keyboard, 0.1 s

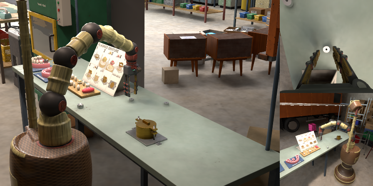R -52 867 2360, 0 100 -1, -78 -1 -63, 50. Base. Camera 1786, 0 35 94, 100 0 0

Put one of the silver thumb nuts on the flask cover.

> f8 q1
